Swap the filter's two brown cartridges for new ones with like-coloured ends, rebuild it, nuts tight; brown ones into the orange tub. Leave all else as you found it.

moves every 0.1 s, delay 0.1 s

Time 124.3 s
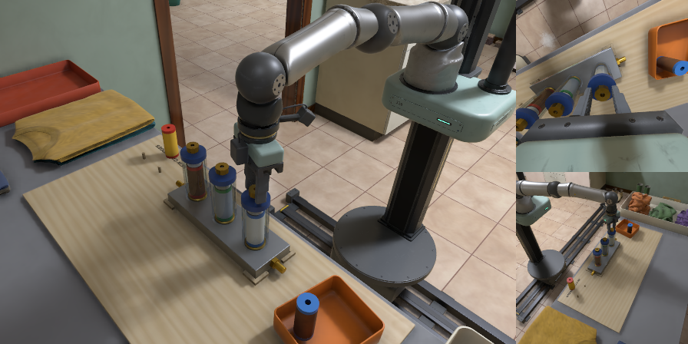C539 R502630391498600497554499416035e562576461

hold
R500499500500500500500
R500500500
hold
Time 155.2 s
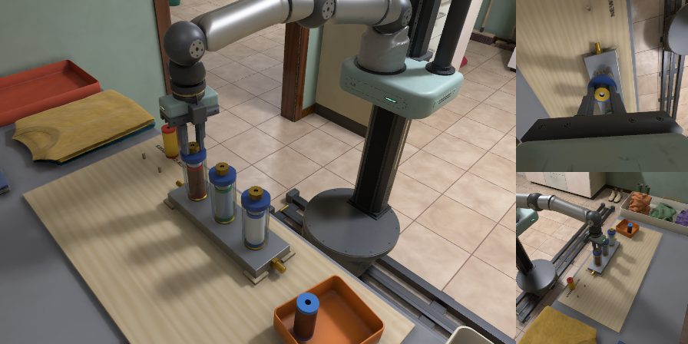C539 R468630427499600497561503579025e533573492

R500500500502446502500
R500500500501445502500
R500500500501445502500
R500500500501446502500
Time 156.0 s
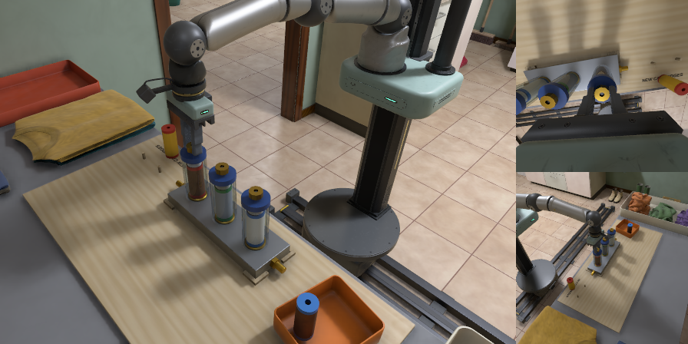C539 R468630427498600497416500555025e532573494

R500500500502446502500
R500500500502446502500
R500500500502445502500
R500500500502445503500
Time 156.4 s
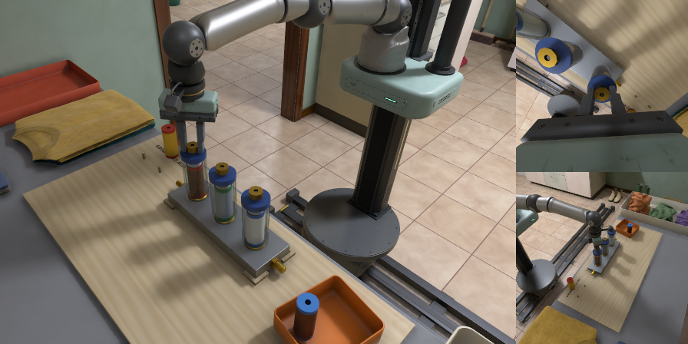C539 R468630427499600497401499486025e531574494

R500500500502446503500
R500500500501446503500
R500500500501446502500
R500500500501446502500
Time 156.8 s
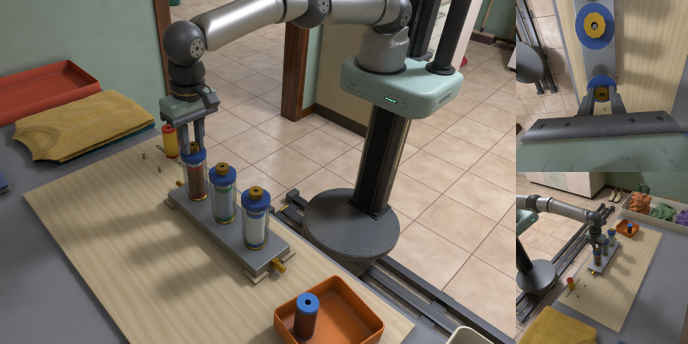C539 R468630427499600497443497418025e531574494

R500500500501445503500
R500500500501445503500
R500500500501446502500
R500500500502446501500
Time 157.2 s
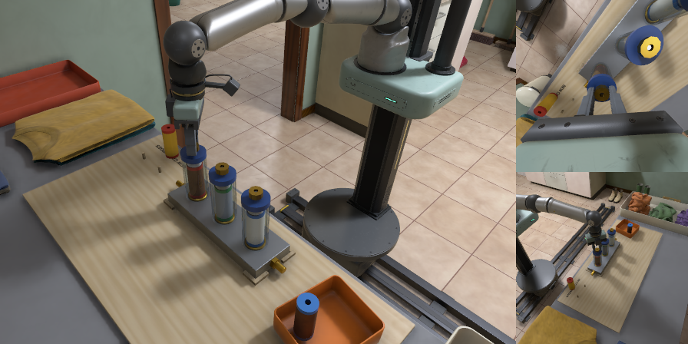C539 R468630427498600497521498402025e530573495

R500500500502458501510
R500500500501480501500
hold
hold
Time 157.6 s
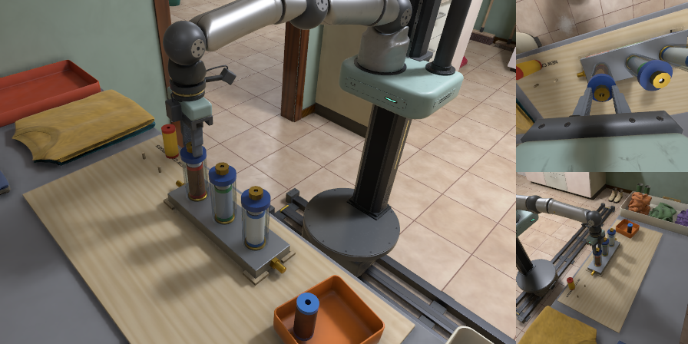C539 R468630427498600498557499418035e530574495

R500500500500512500500
R500499500499533499500
R500499500499548499500
R500500500499553499500
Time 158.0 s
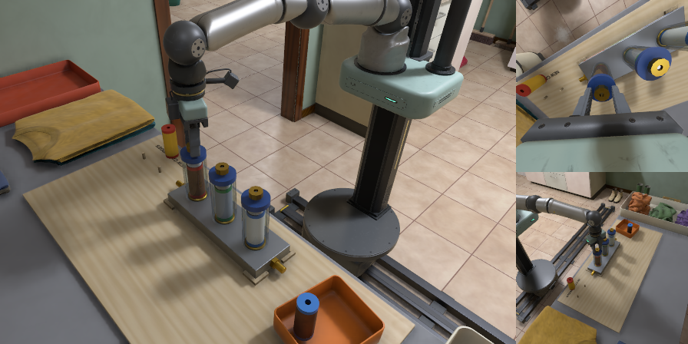C539 R468630427498600498507498400035e531574494

R500501500499553499500
R500500500499553499500
R501500500499553499500
R501500500499552499500
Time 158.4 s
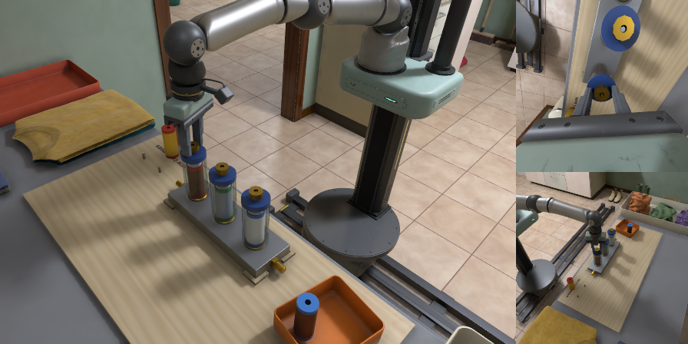C539 R468630427498600498441497420035e531574494

R500500500498552499500
R500501500498553499500
R500500500499553499500
R500499500499553498500
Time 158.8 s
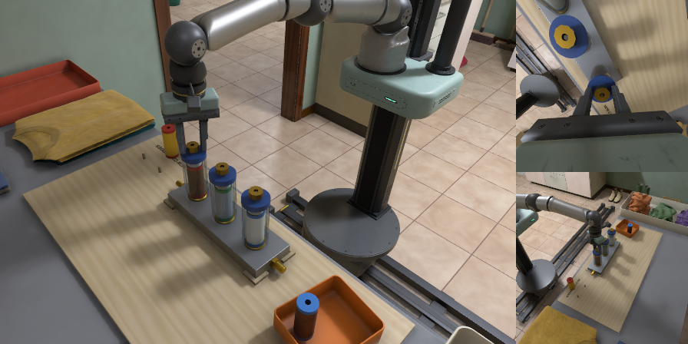C539 R468630427497600498401497486035e532573493

R500500500499553499500
R500500501499553499500
R501500500498553499500
R500500499498553499500
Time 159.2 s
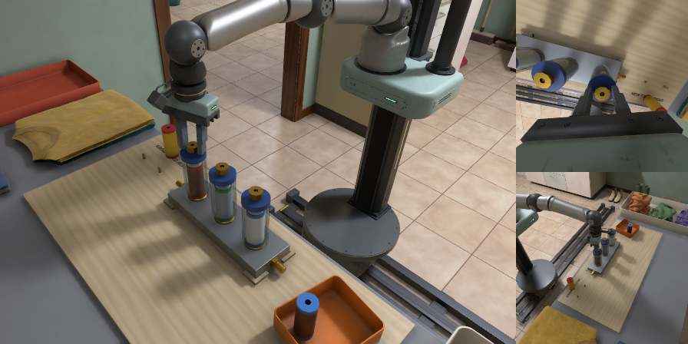C539 R468630427498600498422499562035e533572493

R500499500499552499500
R500501500499552498500
R499501500498553499500
R499500500498553499500
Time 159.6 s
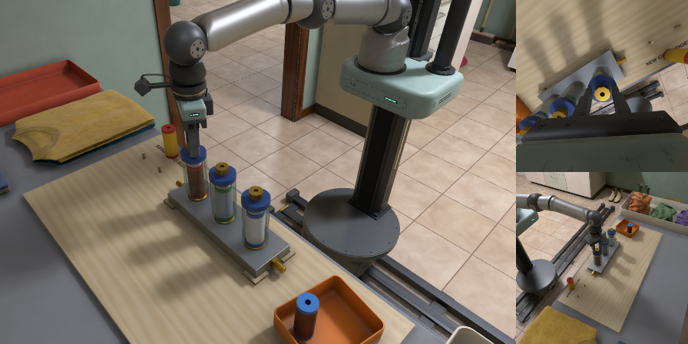C539 R468630427498600498490502599035e533573492

R500499500499553499500
R501500500499553498500
R501500500498553499500
R500500500499553499500
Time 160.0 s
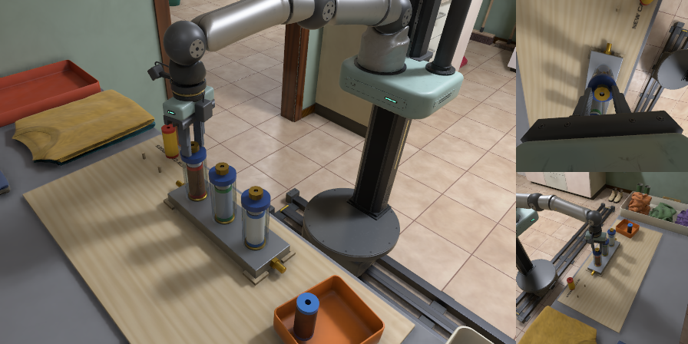C539 R468630427498600498565503576035e534572492

R500499500499553499500e498502501
R499501500499553499500
R499499501498553499500
R500500499498552499500
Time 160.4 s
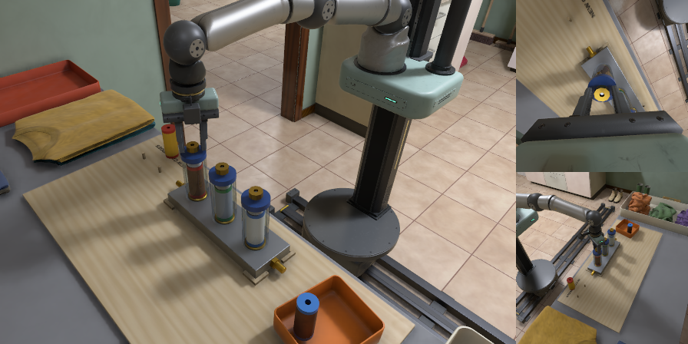C539 R468630427498600498600502506035e533573492

R500500500499540499500
R500500500500519500500
R500500500500505500500
hold
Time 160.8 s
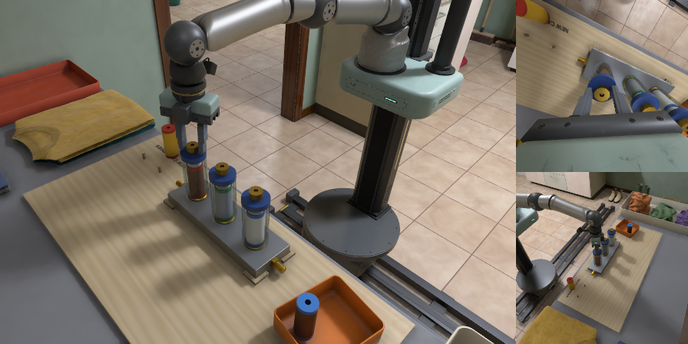C539 R468630427498600498595502469035e534573491

R500500500
R500500500500500500481
hold
R500500500
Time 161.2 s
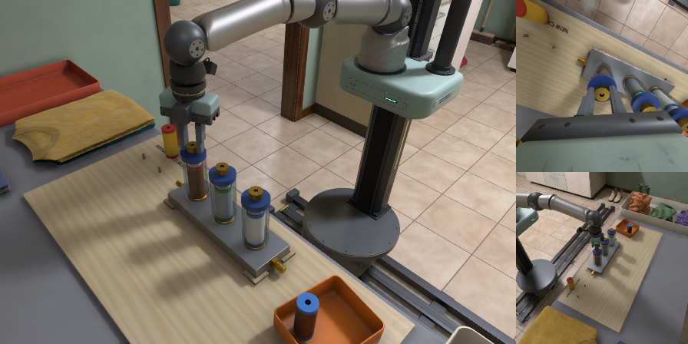C539 R468630427498600498595502469025e534573491

hold
R500500500500488500500
R500500500501466501500
R500500500501452501500
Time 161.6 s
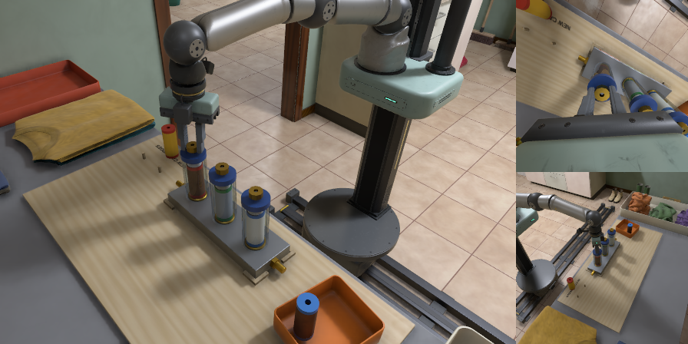C539 R468630427498600497600502492025e534573492

R500500500502448502500
R500500500502447502500
R500500500502447502500
R500500500501447503500
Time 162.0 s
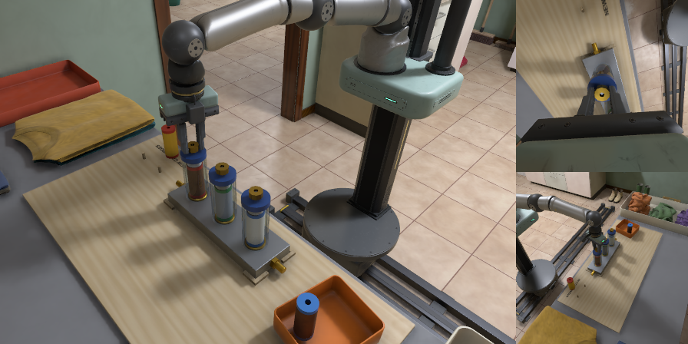C539 R468630427499600498575502566025e533575492

R500500500501447503500
R500500500501447502500
R500500500501447502500
R500500500501447502500
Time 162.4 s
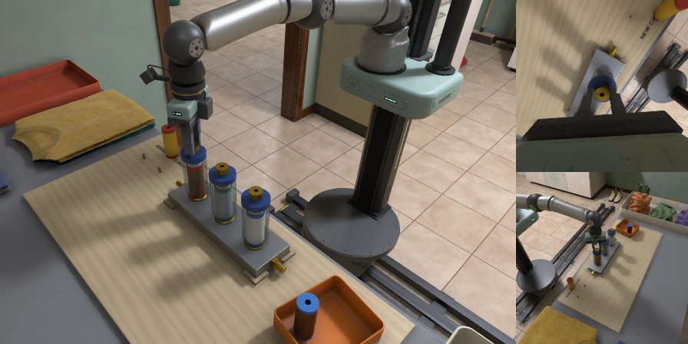C539 R468630427498600497505503600025e532573493

R500500500502447502500
R500500500502447502500
R500500500502447502500
R500500500502447502500
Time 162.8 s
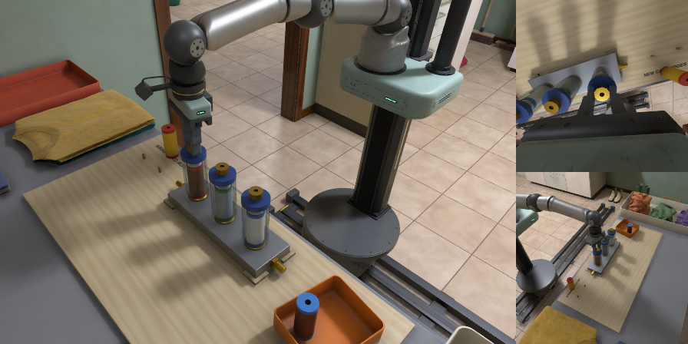C539 R468630427498600497432501573025e532573493

R500500500502447502500
R500500500502447502500
R500500500502447502500
R500500500502447502500
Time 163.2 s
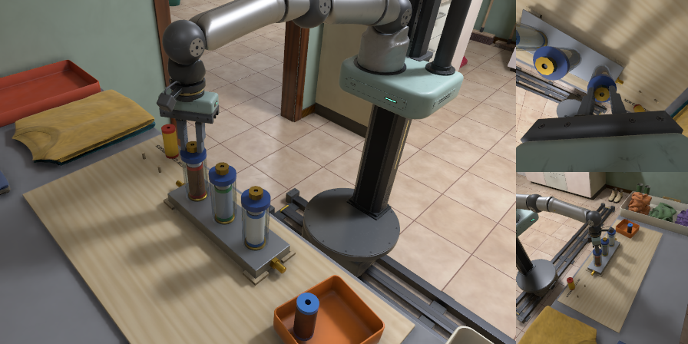C539 R468630427499600497400499492025e531574494

R500500500502447503500
R500500500502447503500
R500500500501447503500
R500500500501447502500
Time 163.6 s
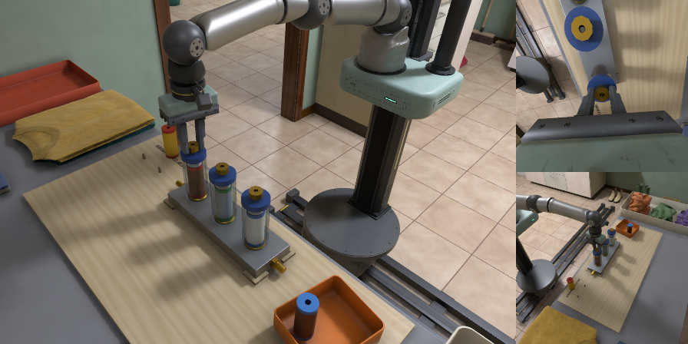C539 R468630427499600498437497422025e531574494

R500500500501447502500
R500500500501447502500
R500500500501447502500
R500499500501447502500
